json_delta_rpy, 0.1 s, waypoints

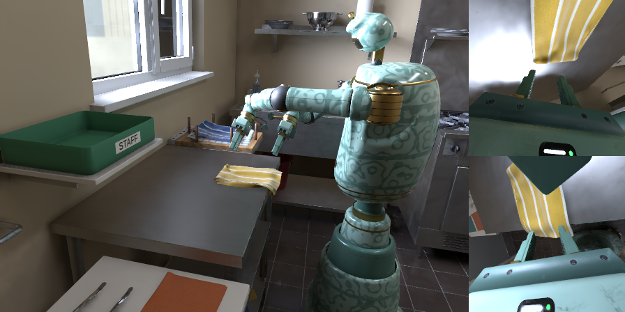R 393 4 969, 29 47 -84, 3 -88 -48, 45. L 570 6 968, 30 46 -84, -2 88 47, 45. Base. Camera 239 1309 1413, 23 -91 -34, -97 -25 3

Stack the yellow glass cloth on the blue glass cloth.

{"right": {"position": {"x": 1.5, "y": -10.7, "z": 9.2}, "rotation": {"roll": -9.1, "pitch": -4.0, "yaw": 5.6}, "grip": 0.42}, "left": {"position": {"x": -0.4, "y": 3.1, "z": 12.1}, "rotation": {"roll": -8.2, "pitch": -3.8, "yaw": 5.1}, "grip": 0.42}, "base": {"forward": 0.0, "left": 0.1, "turn_left": 0.0}}
